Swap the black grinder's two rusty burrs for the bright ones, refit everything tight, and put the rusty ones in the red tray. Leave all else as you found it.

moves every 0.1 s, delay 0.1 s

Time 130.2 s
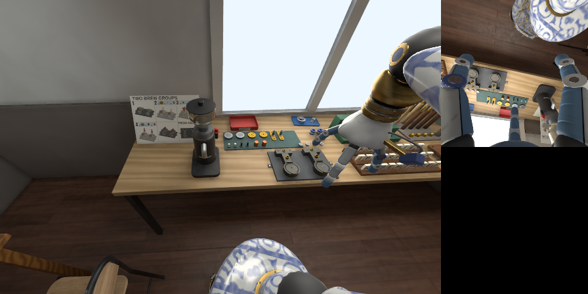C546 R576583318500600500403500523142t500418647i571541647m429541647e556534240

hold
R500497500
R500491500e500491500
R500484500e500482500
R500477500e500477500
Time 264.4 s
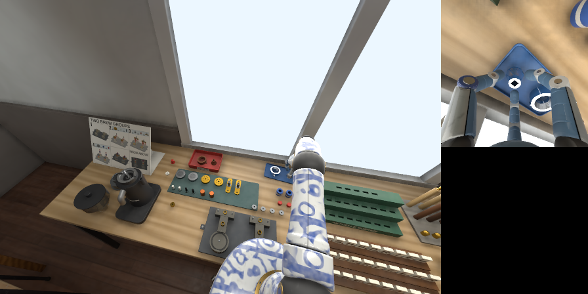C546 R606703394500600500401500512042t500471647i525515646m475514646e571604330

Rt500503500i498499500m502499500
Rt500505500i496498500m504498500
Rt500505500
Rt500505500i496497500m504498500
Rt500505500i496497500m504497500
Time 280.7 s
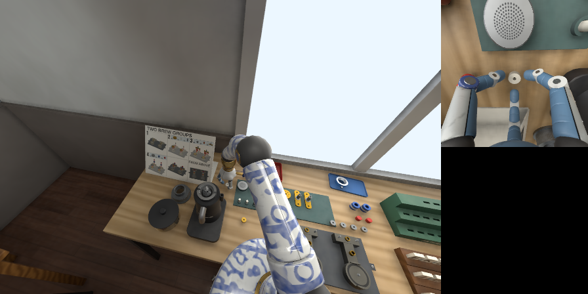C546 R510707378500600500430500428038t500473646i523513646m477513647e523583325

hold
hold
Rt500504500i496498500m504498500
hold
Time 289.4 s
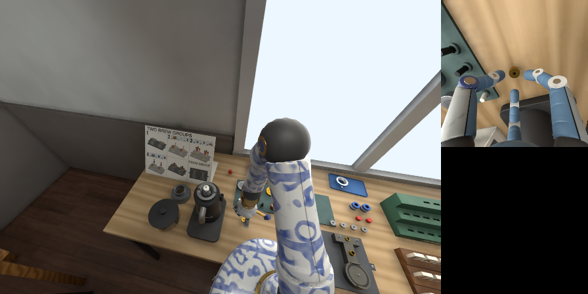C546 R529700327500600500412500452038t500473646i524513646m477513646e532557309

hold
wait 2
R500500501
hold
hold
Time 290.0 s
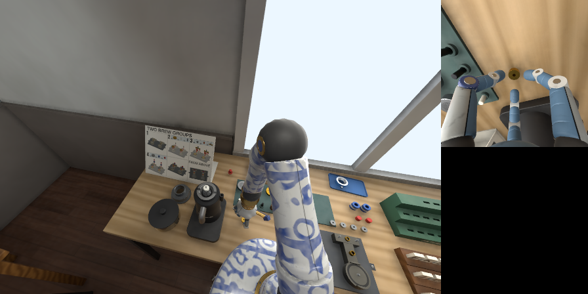C546 R529701327500600500412500453038t500473646i524513646m477513646e532558310

R500499500
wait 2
R500507500
R501515500
R501518501
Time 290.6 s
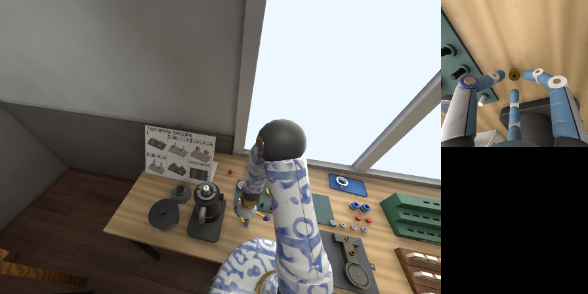C546 R529702327500600500412500453038t500473646i524513646m477513646e532559311

R500516500
R500510499
hold
hold
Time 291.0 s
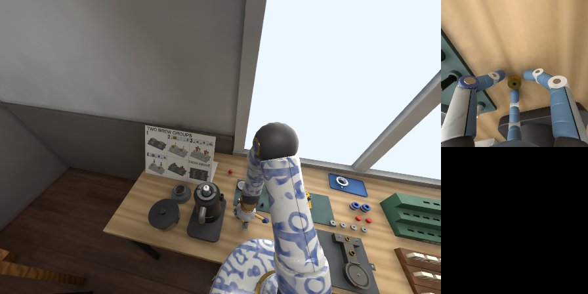C546 R529708327500600500412500453038t500473646i524513646m477513646e532564316

hold
Rt500504500i496498500m503498500
hold
Rt500504500i496498500
Rt500504500i496498500m503498500
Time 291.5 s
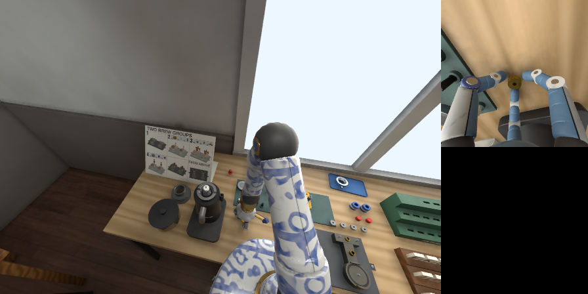C546 R529708327500600500412500453032t500476646i521512646m480512646e532565316

Rt500504500i496498500
Rt500504500i496498500m503498500
Rt500504500i496498500m503498500
Rt500504500i496498500m503498500
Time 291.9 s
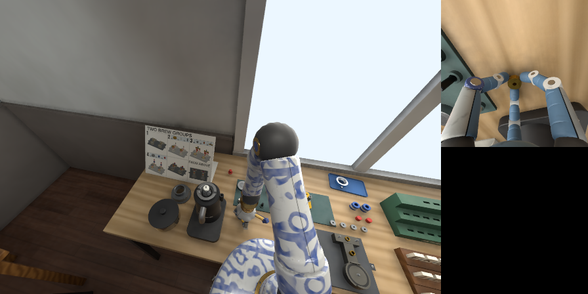C546 R529708327500600500412500453023t500481646i517510647m482510646e532565316

Rt500499500i500499500m503498500
Rt500503498i495497497m504498498
Rt500509495i488493493m511494494
Rt500514493i483491490m515492491
Rt500511496i487493494m511493494
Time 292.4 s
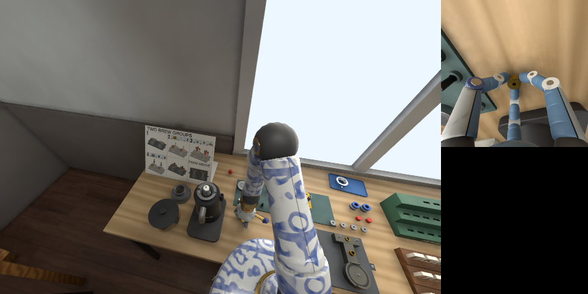C546 R529708327500600500412500453020t500482646i515508646m484509646e532565316

Rt500510496
hold
Ri487493493
hold
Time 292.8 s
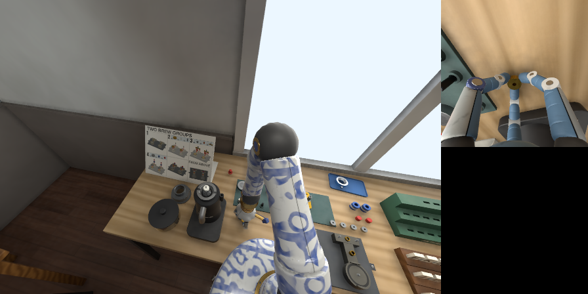C546 R529708327500600500412500453019t500483646i515508646m485509645e532565316

R500495500
R500486500500499500500
R499474500501495500500
R498462500500491500500e499469469
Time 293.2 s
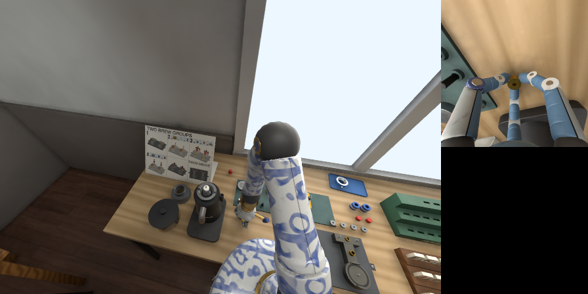C546 R529705327500600500412500452019t500483646i515509646m484509646e532562314

R497453501500487500500i487492493m512493494
R494448501500483500500t500512494i485491491m514492492
R491447502500480500500t500513494i483490490m516491491
R487447504499478500500t500514493i483489489m517491490
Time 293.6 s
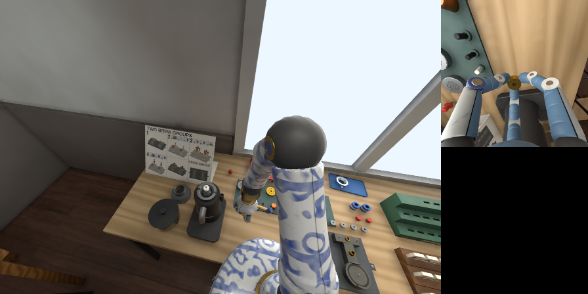C546 R528687327500600501423500437019t500483646i515508646m485509646e533548298

R482448505499477499500
R478450506499476499500
R472453507499476500500
R467456509500477500500
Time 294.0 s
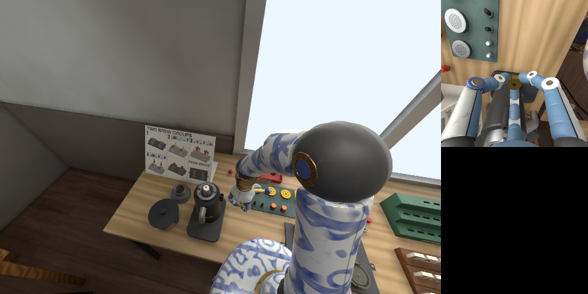C546 R520664329500600500448500415018t500483646i515508646m485509645e536538280

R462461510500477500500
R457467511499478500500
R454475512499480500500
R452482513500482500500i482490490m516490491e484506512
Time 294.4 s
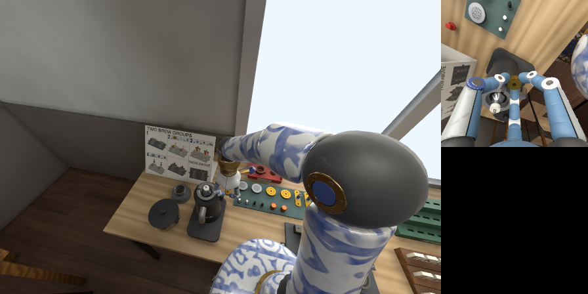C546 R505648333501600500479500402018t500483646i515508646m485509645e535536275

R457488511500486501500e483507513
R468494508500491501500
R481498505500495501500
Rt500509496i488493494m510493495
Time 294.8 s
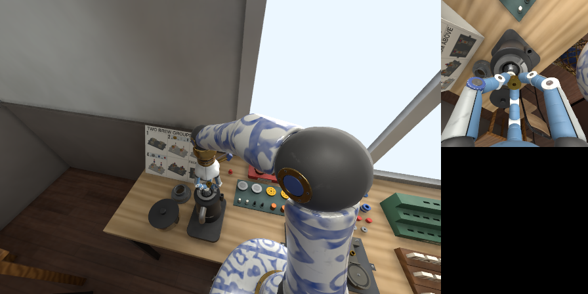C546 R487642337501600500500500400018t500483646i514508646m485509645e529539280

hold
hold
Rm511493494
hold
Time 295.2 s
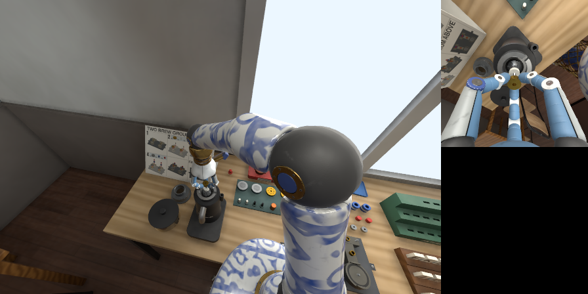C546 R485642338500600500501500400019t500483646i514509646m484509646e528540281

R500501500
R501503500
R501504500
R501505499
R500505499
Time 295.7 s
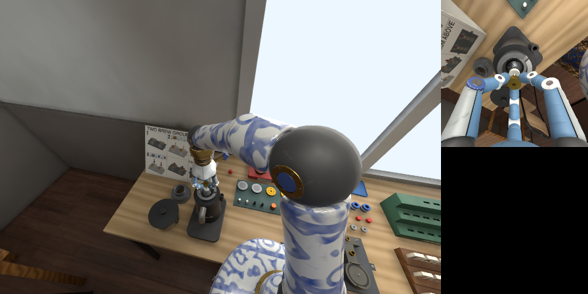C546 R485643338500600500501500400019t500483646i514509646m484509646e528540281

R500505500
R500505501
R500505500
R500503500
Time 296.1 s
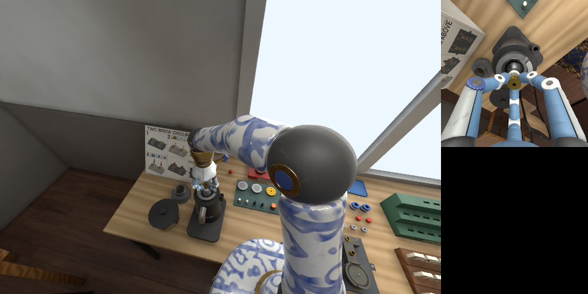C546 R485646338500600500501500400019t500483646i514509646m484509646e528540282

hold
Rt500511495i487491492m514493493
Rt500513494i485490491m515492492
Rt500514493i483489489m517491490
R500501500500505500500
R500501500500513500500i483489490
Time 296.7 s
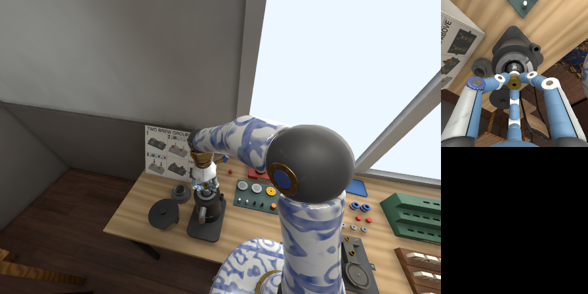C546 R485646338500600500501500400018t500483646i514508646m485509645e527540283

R500501500500524500500
R501501500500537500500
R501501500500548500500
R501501500500554500500
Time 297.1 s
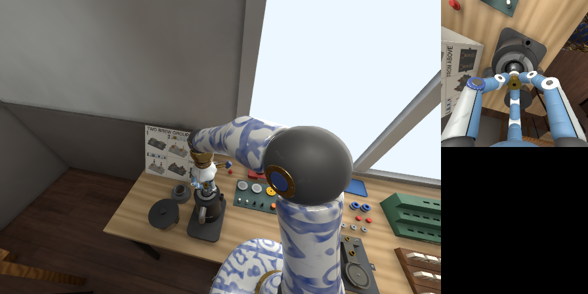C546 R485646338500600500460500408018t500483646i515508646m485509645e527540282

R500501500500557500500m515489491
R500501500500559500500
R501501500500559500500
R501501500500559500500e491500494
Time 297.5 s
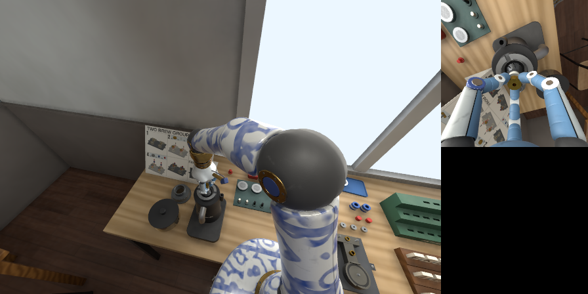C546 R485646338500600500405500468018t500483646i515508646m485509645e524540281

R501501500500559500500
R501501500501559500500
R501501500501559500500
R501501500500559501500
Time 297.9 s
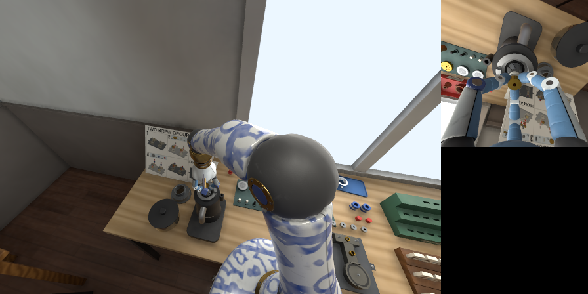C546 R485646338500600500414500551018t500483646i515508646m485509645e521540278

R501501501500559501500
R501501500500559500500
R501501500500559500500e489502494
R501501500500559500500
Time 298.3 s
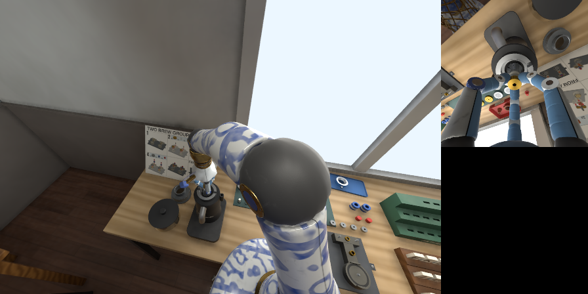C546 R485646338500600500482500598018t500483646i515508646m485509645e518541277

R501501500500559500500i482491489
R501501500500558500500
R501501500501559500500
R501501500501559500500
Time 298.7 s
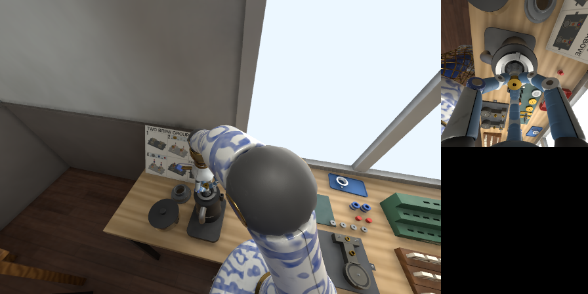C546 R485646338500600500562500578018t500483646i515508646m485509645e514541275

R501501500500559500500e487503493
R501501500500559500500
R501501499500554500500
R501501499500548500500
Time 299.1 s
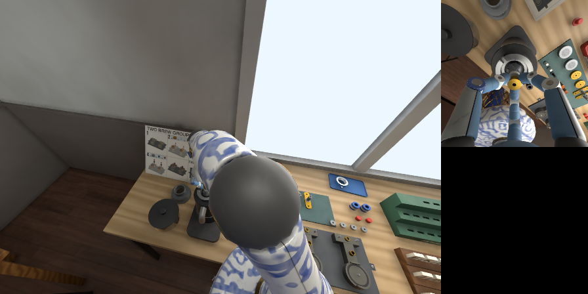C546 R485647338500600500600500505018t500483646i515508646m485509645e510543272

R501501499500538500500
R501501499500528500500
R501501499500518500500
hold
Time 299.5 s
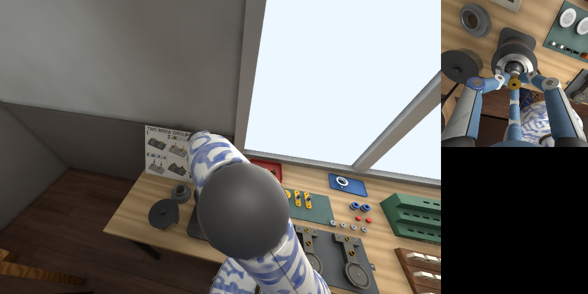C546 R485647338499600500590501456018t500483646i514508645m485508645e507544270

hold
hold
R500500500
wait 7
Rt500510495i488494494m511492494
R501501499500499500500t500503499i496498499m503498499
R501501499500497499500t500499500i501500500m499500500
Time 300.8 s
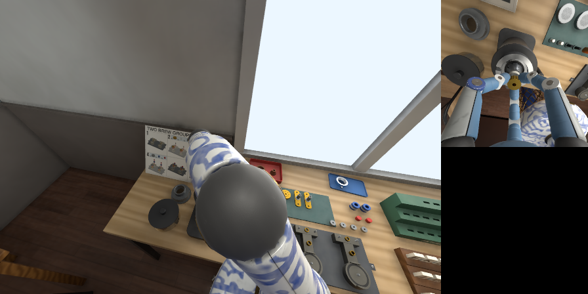C546 R485647338500600500588500453019t500483646i515508646m485508645e506544270

R500501500500495499500t500499500i501501500m499501500
R500501500500489500500t500499500i501501500m499501500
R500500500500481500500t500498500i502501500m498502500
R501500500500469500500t500496500i503502500m497502500
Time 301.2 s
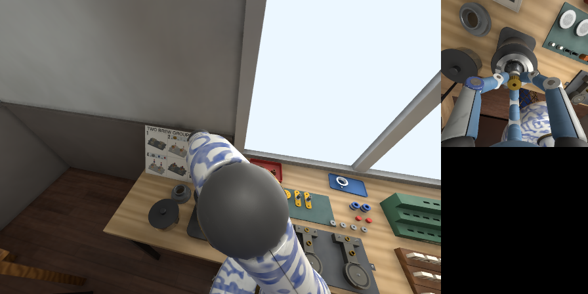C546 R485647338500600500594500465023t500480646i517509646m483509646e507544270

R500500500499458500500
R501499500499449500500i503502500
R500499500500445500500t500498500m498501501
R500499500500444500500i502501500
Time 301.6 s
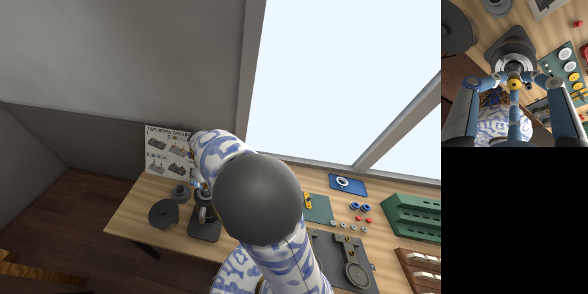C546 R485647338500600500596500528030t500477646i520511646m480511646e511542272

R500500500500443500500
R500500500500443500500m499501500
R500499500499443500500
R501499500499443500500e505499504
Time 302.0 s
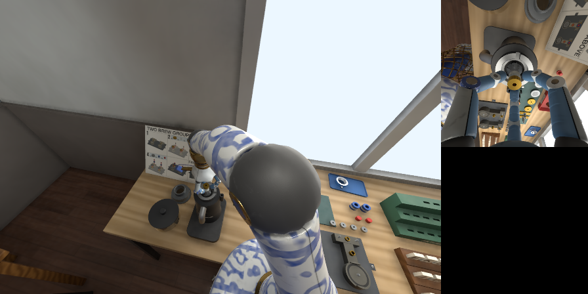C546 R485647338500600500543500590033t500475646i521512646m479512646e515541275

R500500500500443500500
R500500500500442500500
R500500500500442499500
R501499501500443499500
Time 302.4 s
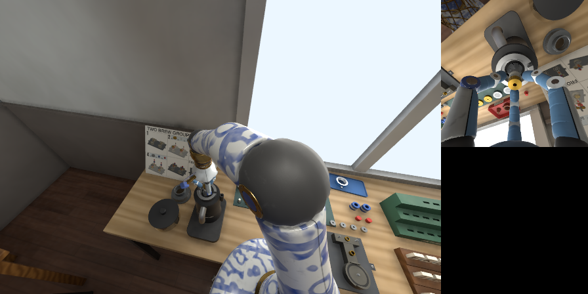C546 R485647338500600500460500592033t500475646i521512646m479512646e518541277

R500499500499443500500
R500499500499443500500
R500500500500443500500
R500500500500443500500
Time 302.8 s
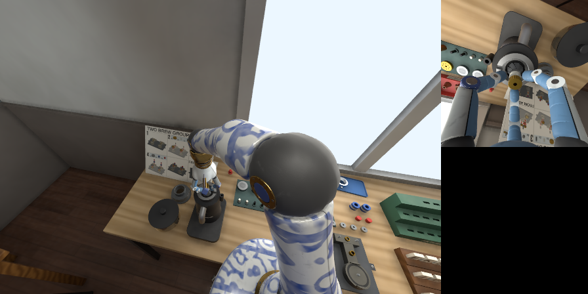C546 R485647338500600500405500531033t500475646i521512646m479512646e522540279

R500500500500443499500
R500500500500443499500e503500502
R500500500499443500500
R500499500499443500500
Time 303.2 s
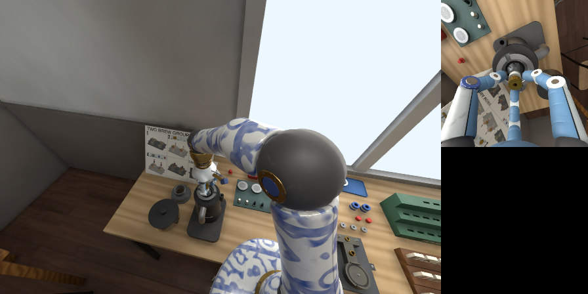C546 R485647338500600500414500449033t500475646i521512646m479512646e524540280

R501499500500444500500
R500500499500450500500
R500500500500458500500
R500500500500468500500
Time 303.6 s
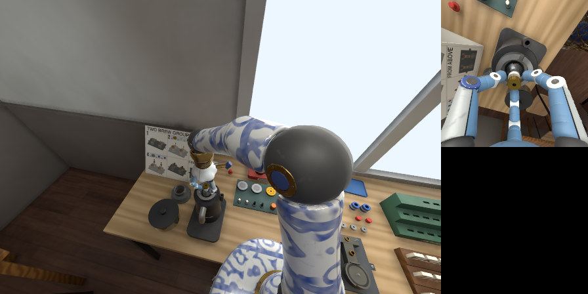C546 R485646338500600500474500404033t500475646i521512646m479512646e527540282

R500499500500478500500
R500499500500488500500
R500500500
hold
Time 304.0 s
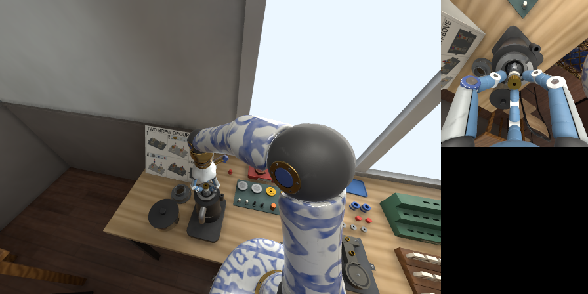C546 R485646338500600500502500400033t500475646i521512646m479512646e528540283

hold
Rt500502500i498499500m502499500
Rt500504500i496498500m504498500
Rt500504500
Rt500504500i496498500m504498500
Rt500504500i496498500m504498500
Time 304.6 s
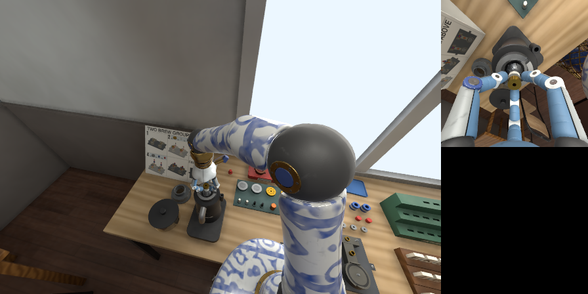C546 R485646338500600500502500400027t500479646i518511646m481511646e528540283

Rt500504500i496498500m504498500
Rt500504500i496498500m499500500
Rt500503499i496498498m504497498
Rt500508496i489494494m512493494
Rt500510494i487492492m515491492
R500500500500502500500t500509495m514492493
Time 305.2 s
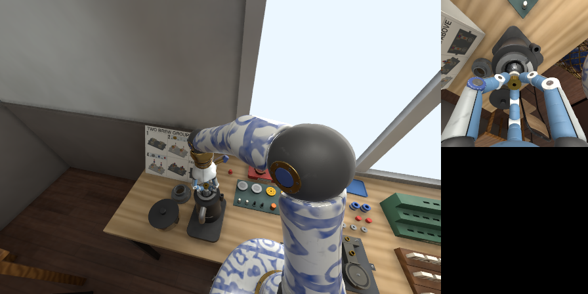C546 R485646338500600500502500400019t500483646i515509646m484509646e528540283

R500499500500509500500
R500499500500518500500m513493493
R500499500500531500500i488494494
R500499500500542500500
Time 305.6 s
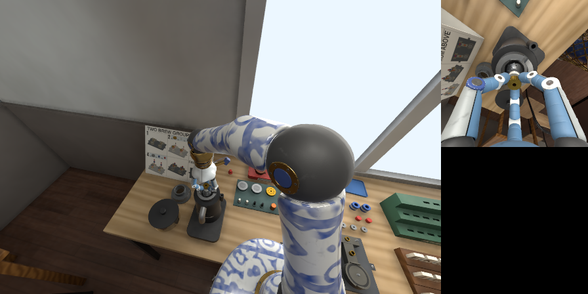C546 R485647338500600500482500402019t500483646i515508646m485509646e528540283

R500499500501550500500t500510496i487494493m513491493e492500494
R501499500501556500500t500511495i485493492m514490492
R501499500500558500500t500513494i483492490m516489490
R501499500500558501500i482491490m517489490
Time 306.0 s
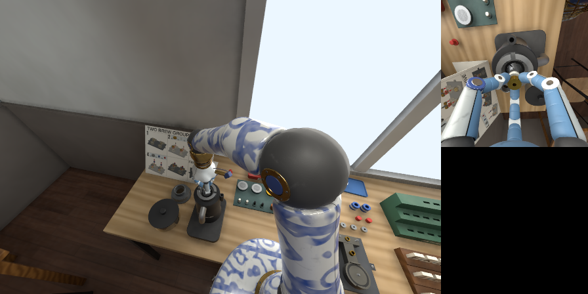C546 R485646338500600500419500441019t500483646i515508646m485509646e525540281

R500499500500557500500
R500499500500558500500
R500499500500558500500
R501499500501558500500e491500494
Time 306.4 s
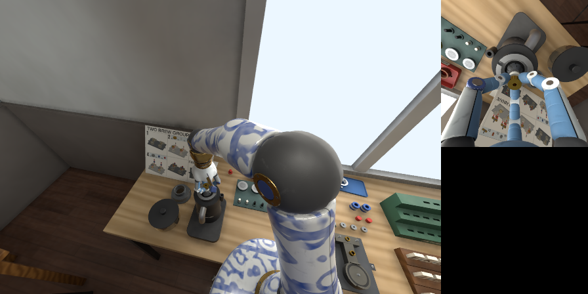C546 R485646338500600500402500522018t500483646i515508646m485509646e523540280

R501499500501558500500
R501499500500558500500
R501499501500558501500
R501499500501557500500
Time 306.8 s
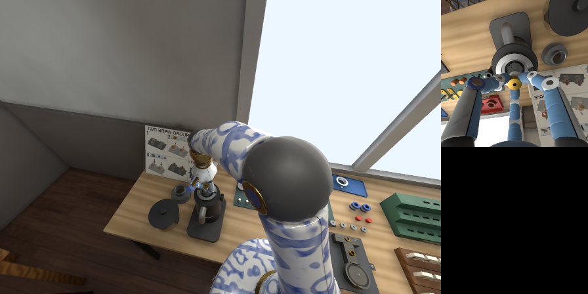C546 R485647338500600500453500588018t500483646i515508646m485509646e519541278

R501499500501558500500
R501499500500558500500e490502494
R501499500500558501500t500513493i481492489m516489490
R501499500500558500500
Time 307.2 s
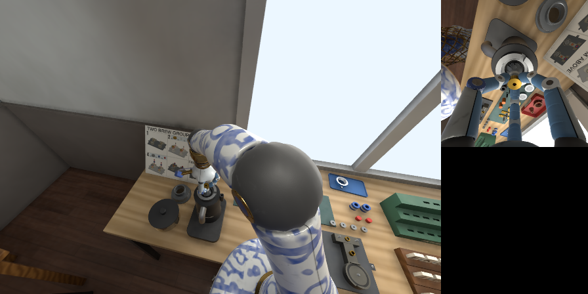C546 R485647338500600500535500594018t500483646i515508646m486509646e516541276

R501499500500558500500
R501499500501557500500
R501499499501558500500
R501499499500557500500e487504492
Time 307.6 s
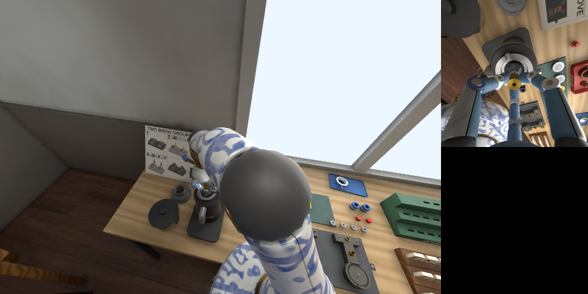C546 R485647338500600500594500535018t500483646i515508646m485509646e513542273

R501499500500551500500
R500499500500542500500
R501499499500532500500
R501499500500522500500
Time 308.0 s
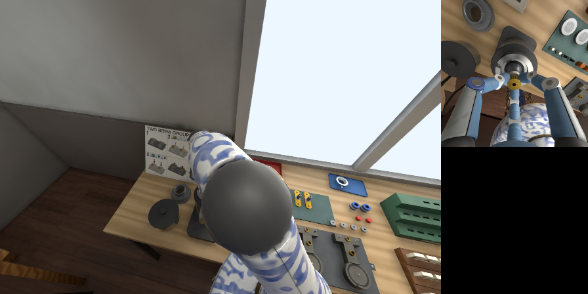C546 R485647338500600500594500466018t500483646i515508646m485508646e508543271

R500499500500511500500
R500499500500504500500
hold
hold
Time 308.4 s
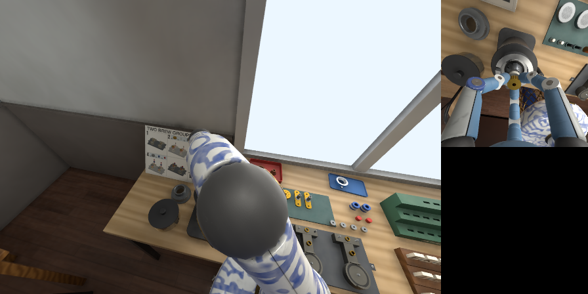C546 R485647338500600500588500452018t500483646i515508646m485508646e506544270

R501499499500499499500t500510495i486494493m512492493
R501499499500498499500t500504499i495498498m504497498
R500499500500497500500t500499500i501500500m500501500
R500499500500495500500t500499500i501501500m499501500
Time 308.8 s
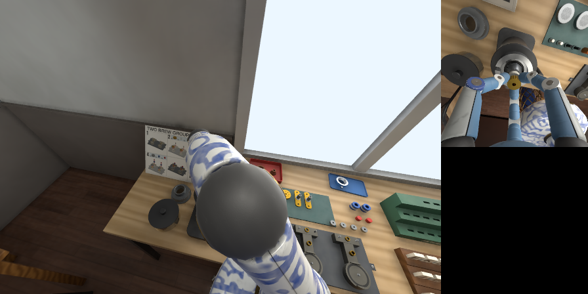C546 R485647338500600500589500454020t500482646i515508646m484508646e506544270

R500499500500489500500t500498500i501501500m499501500
R501500500500481500500t500498500i502501500m498501500
R501500500500469500500t500496500i503502500m497502500
R500499500500458500500
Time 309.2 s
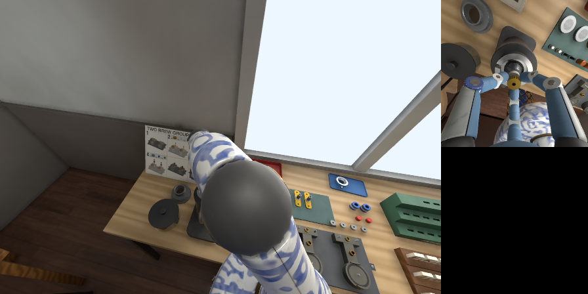C546 R486647338500600500597500474025t500479646i517510646m482510646e508543271

R500499500500449500500t500498500i503502500m498502500
R500500500500445500500t500499500m498501500
R500500500500443500500t500499500i502501500m498501500
R500500500499443500500
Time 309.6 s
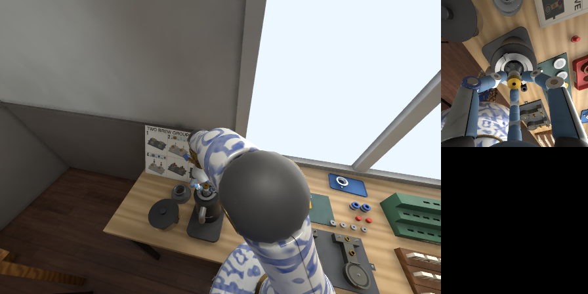C546 R485646338500600500588500548031t500476646i520512646m480512646e512542273

R500500500499443500500
R500500500500443500500e506498503
R501499500500443500500
R500499499500443499500
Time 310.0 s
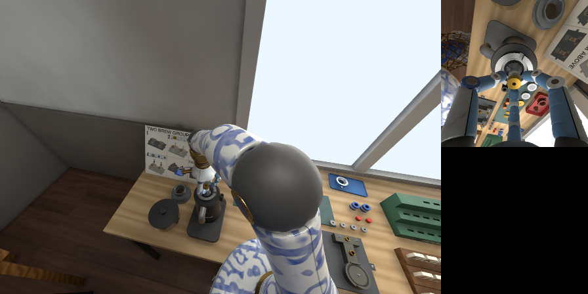C546 R485647338500600500522500597033t500476646i521512646m478512646e516541275

R500500500500443499500
R500500500499443500500
R500500500499443500500
R501500500500443500500
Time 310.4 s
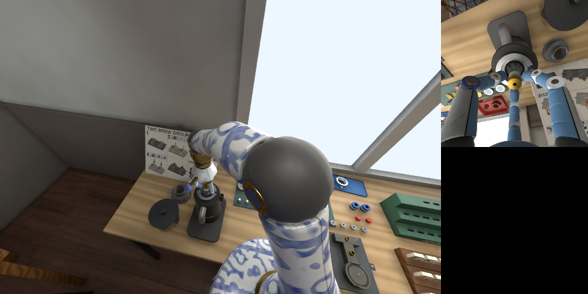C546 R485647338500600500442500582033t500476646i521512646m478512646e519541277

R500500500500443500500
R500499500500443499500
R500500500499442499500e503500503
R500500500499443499500
